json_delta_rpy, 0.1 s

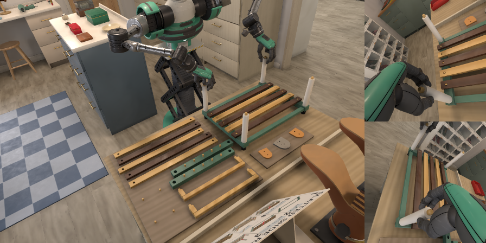R 535 -197 189, -1 -1 -100, 37 93 -1, 15, tips 15 31 123, 24 60 124, 5 62 124, -10 41 58, -22 41 53. L 537 202 188, -1 0 -100, -93 -37 1, 16, tips 15 -31 124, 24 -63 125, 6 -62 124, -10 -40 58, -21 -40 53. Base. Camera 1360 -764 839, -68 35 -65, 53 84 -11

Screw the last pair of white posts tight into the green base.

{"right": {"position": {"x": 0.7, "y": -0.1, "z": -0.3}, "rotation": {"roll": -0.1, "pitch": 0.0, "yaw": -9.1}, "grip": 0.00, "thumb": {"thumb_x": 0.0, "thumb_y": -3.2, "thumb_z": 1.6}, "index": {"index_x": 0.1, "index_y": 2.1, "index_z": 1.1}, "middle": {"middle_x": 0.5, "middle_y": 2.2, "middle_z": 1.1}, "little": {"little_x": -0.2, "little_y": 0.6, "little_z": -1.0}}, "left": {"position": {"x": 0.4, "y": -0.1, "z": 0.0}, "rotation": {"roll": -0.1, "pitch": 0.0, "yaw": -9.0}, "grip": 0.01, "thumb": {"thumb_x": -0.5, "thumb_y": 1.5, "thumb_z": 0.5}, "index": {"index_x": 0.2, "index_y": -1.2, "index_z": 0.1}, "ring": {"ring_x": 0.1, "ring_y": -0.8, "ring_z": -1.0}, "little": {"little_x": -0.3, "little_y": -0.6, "little_z": -1.0}}, "base": {"forward": -0.1, "left": 0.3, "turn_left": 0.0}}
